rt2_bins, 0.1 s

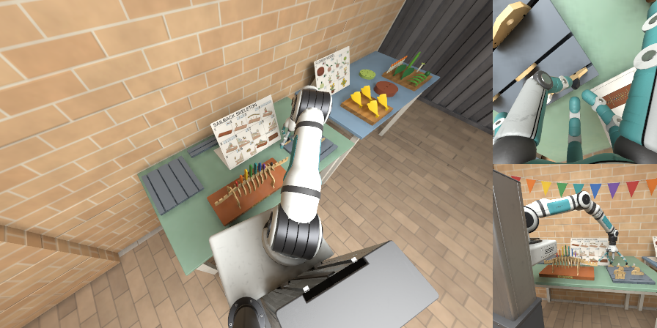R 595 -411 86, 0 0 -100, 97 24 0, 23, tips 0 -20 146, 112 -37 129, 11 16 146, -11 15 146, -112 -36 129. Base. Camera 8 155 913, 51 -23 -83, -41 -91 0

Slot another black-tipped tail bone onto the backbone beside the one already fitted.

0 128 128 122 128 128 128 222 128 129 128 128 128 128 127 127 128 129 127 128 128 128 128 128 128 128
